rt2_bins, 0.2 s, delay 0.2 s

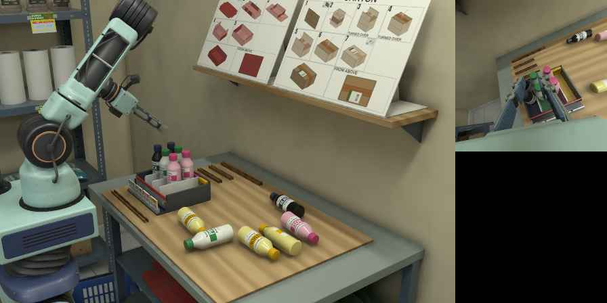R 458 284 249, 75 -9 -66, -16 -99 -5, 32. Base. Camera -231 -1136 726, 53 78 -34, 83 -56 -1

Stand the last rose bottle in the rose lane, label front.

0 140 86 128 139 149 110 195 128 128 128
